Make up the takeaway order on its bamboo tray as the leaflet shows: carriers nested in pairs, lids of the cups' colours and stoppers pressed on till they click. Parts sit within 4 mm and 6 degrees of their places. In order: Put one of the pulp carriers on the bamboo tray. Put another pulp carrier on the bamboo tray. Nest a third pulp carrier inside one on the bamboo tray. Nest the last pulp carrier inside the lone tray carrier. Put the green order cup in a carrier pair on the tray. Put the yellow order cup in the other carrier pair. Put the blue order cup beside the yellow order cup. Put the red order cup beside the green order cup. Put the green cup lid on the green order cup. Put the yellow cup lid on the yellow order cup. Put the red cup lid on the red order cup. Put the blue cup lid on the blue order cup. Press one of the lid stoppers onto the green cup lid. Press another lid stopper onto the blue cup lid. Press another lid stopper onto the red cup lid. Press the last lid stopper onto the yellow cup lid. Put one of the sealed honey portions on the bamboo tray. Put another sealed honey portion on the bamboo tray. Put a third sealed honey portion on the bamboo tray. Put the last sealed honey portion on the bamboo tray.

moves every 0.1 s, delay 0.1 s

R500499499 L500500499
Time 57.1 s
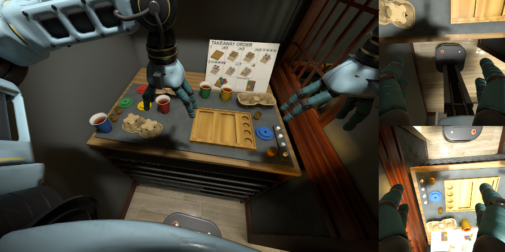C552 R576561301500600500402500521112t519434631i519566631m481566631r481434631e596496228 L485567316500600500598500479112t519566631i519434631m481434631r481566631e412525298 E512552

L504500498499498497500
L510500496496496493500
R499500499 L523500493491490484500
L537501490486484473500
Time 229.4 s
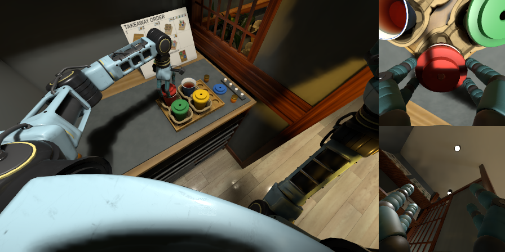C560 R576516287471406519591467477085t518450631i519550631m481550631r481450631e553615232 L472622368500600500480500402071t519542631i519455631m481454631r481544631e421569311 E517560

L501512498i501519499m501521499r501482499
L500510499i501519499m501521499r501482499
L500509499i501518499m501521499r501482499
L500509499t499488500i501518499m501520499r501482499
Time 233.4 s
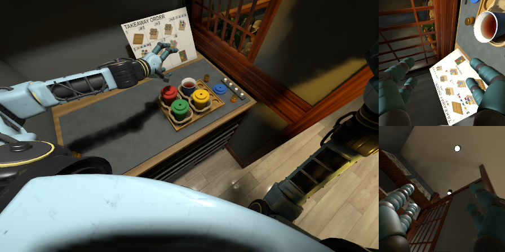C560 R576515288471406519591467477085t518450631i519550631m481550631r481450631e554615233 L477586371552531580468593484083t519550631i519451631m481450631r481550631e386560285 E517560

L502499497
hold
hold
hold
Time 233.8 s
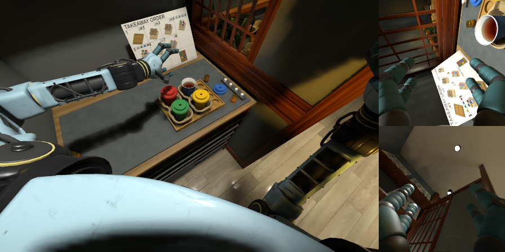C560 R576515288471406519591467477085t518450631i519550631m481550631r481450631e554615233 L478586371553531579468594485083t519550631i519451631m481450631r481550631e386560284 E517560

Le500504499
Le501513497
Le502520495
Le503527493
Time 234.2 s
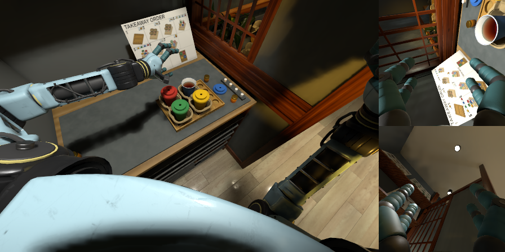C560 R576516288471406519591467477085t518450631i519550631m481550631r481450631e554615233 L478586371553531579468594485083t519550631i519451631m481450631r481550631e386563284 E517560

L500499499501500500500e505533491
Le509540490
Le513546487
Le519552485
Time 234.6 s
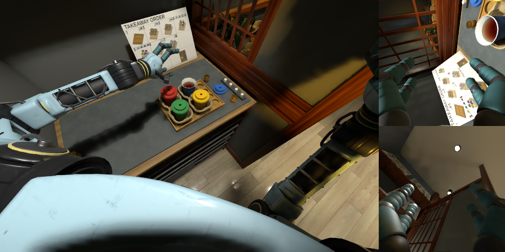C560 R576515288471406519591467477085t518450631i519550631m481550631r481450631e554615233 L478585371553530579468594485083t519550631i519451631m481450631r481550631e388574281 E517560

Le526557483
Le534560482
Le543561481
Le552560481
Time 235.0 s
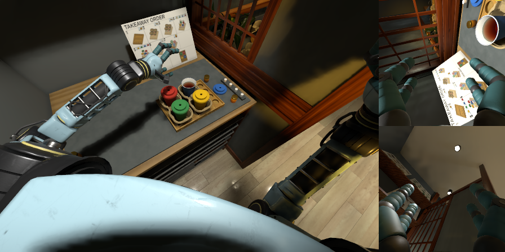C560 R576516288471406519591467477085t518450631i519550631m481550631r481450631e554615233 L478586371553530579468594486083t519550631i519451631m481450631r481550631e397592275 E517560

Le562557481
L500500498e558546485
Le542529490
hold
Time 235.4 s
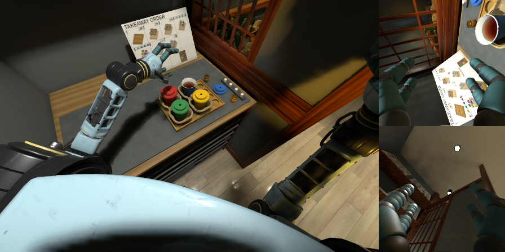C560 R576515288471406519591467477085t518450631i519550631m481550631r481450631e553615233 L478586371553530579468594486083t519550631i519451631m481450631r481550631e414607270 E517560

hold
hold
L500500499
hold
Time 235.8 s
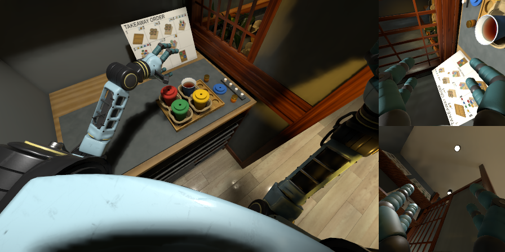C560 R576515288471406519591467477085t518450631i519550631m481550631r481450631e554615233 L478586371553530579468594486083t519550631i519451631m481450631r481550631e416608270 E517560

hold
B501499504
B502498513
B503496523
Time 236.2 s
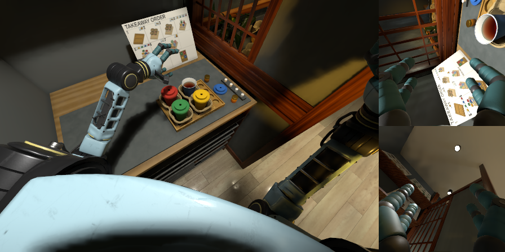C560 R576515288471406519591467477085t518450631i519550631m481550631r481450631e554615233 L478586371553530579468594486083t519550631i519451631m481450631r481550631e416608270 E517560

B505494533
B506493542
B507492551
B509490558
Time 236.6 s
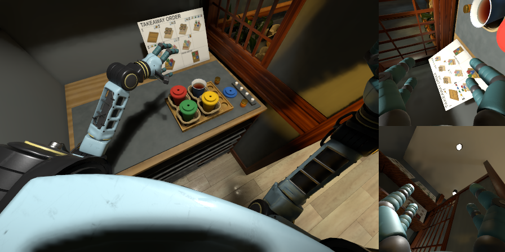C560 R576515288471406519591467477085t518450631i519550631m481550631r481450631e553615233 L478586371553530579468594486083t519550631i519451631m481450631r481550631e416608270 E517560

B510489564
B510488570
B511487575
B512487578
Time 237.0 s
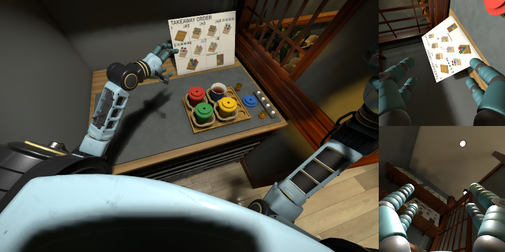C560 R576515288471406519591467477085t518450631i519550631m481550631r481450631e554615233 L478586371553530579468594486083t519550631i519451631m481450631r481550631e416608270 E517560

B512487580
B512487580
B512487580
B512487578
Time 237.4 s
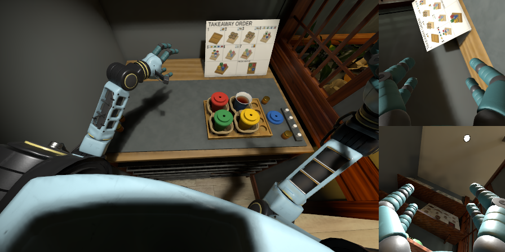C560 R576515288471406518591467477085t518450631i519550631m481550631r481450631e553615233 L478586371553530579468594486083t519550631i519451631m481450631r481550631e416608270 E517560

B511487575
B511488570
B510489564
L500499499 B509490558
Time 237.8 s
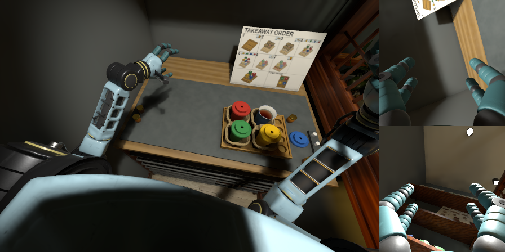C560 R576515288471406518591467477085t518450631i519550631m481550631r481450631e553615233 L478586371553530579468594486083t519550631i519451631m481450631r481550631e416608270 E517560

B507491551
B506493542
B505495533
B503496523
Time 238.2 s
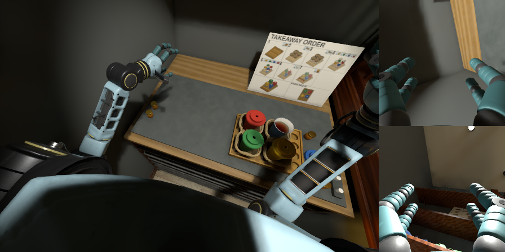C560 R576515288471406518591467477085t518450631i519550631m481550631r481450631e553615233 L478586371553530579468594486083t519550631i519451631m481450631r481550631e416608270 E517560

B502497513
hold
hold
hold
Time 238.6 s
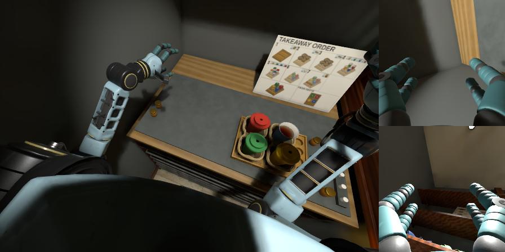C560 R576515288471406519591467477085t518450631i519550631m481550631r481450631e553615233 L478586371553530579468594486083t519550631i519451631m481450631r481550631e416608270 E517560

hold
E495500
E476499
E446497
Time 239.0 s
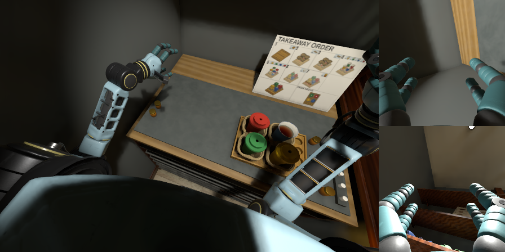C560 R575515290470406518592467479085t518450631i519550631m481550631r481450631e553615234 L474586370551530581469594485083t519550631i519451631m481450631r481550631e415608268 E516560

E413495
E384494
E365494
E358493
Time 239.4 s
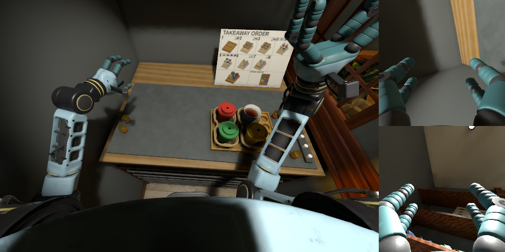C559 R541516316466406503592467520085t518450631i519550631m481550631r481450631e546616256 L416586345511530595478594473083t519550631i519451631m481450631r481550631e407609228 E490559

E364494
E383494
E413496
E449497
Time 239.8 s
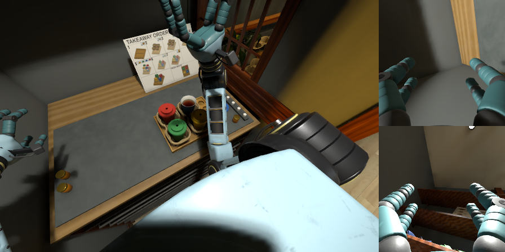C557 R491517325469406485569467564085t518450631i519550631m481550631r481450631e525616276 L368587286462530587495594465083t519550631i519451631m481450631r481550631e420609180 E460557

hold
hold
hold
hold
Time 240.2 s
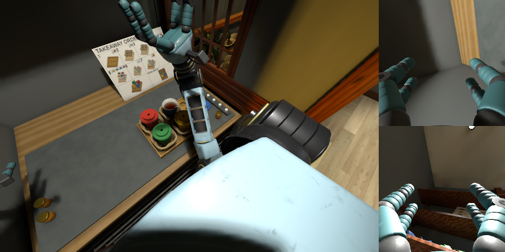C557 R483517324470406483563467570085t518450631i519550631m481550631r481450631e521617278 L363587275455530584498594465083t519550631i519451631m481450631r481550631e424610174 E455557

hold
hold
R496505499501499496500
R488511499503499491500t500499500m500501500r500499500
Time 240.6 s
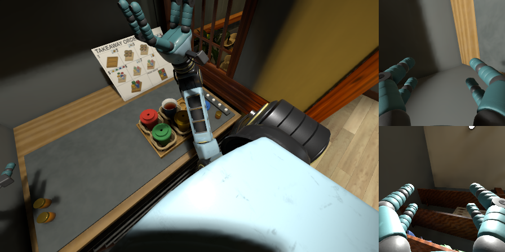C557 R483517324469406483563466570085t518450631i519550631m481550631r481450631e521617278 L363587275455530584498594465083t519550631i519451631m481450631r481550631e424610174 E455557

R475523498506497482500
R463534498510496473500
R454546498512494465500
R450555500513494459500
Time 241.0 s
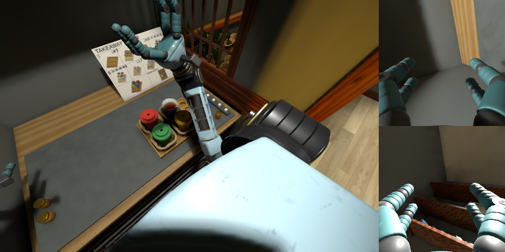C557 R472526323449418473550446568086t518449631i519550631m481551631r481449631e530617284 L363587275455530584498594465083t519550631i519451631m481450631r481550631e424610174 E455557

R451562502513494455500e552487551
R454566506513495453500e551480554
R462571510512496452500
R472575515511498452500
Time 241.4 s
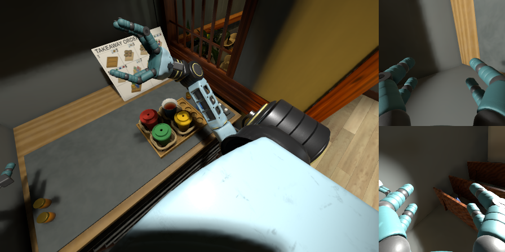C557 R455547323420455460513422561086t518449631i519551631m481551631r481449631e545613300 L363587275455530584498594465083t519550631i519451631m481450631r481550631e424610174 E455557

R484577520510500452500
R495577525509502452500
R507575530508503453500
R517573534507505453500
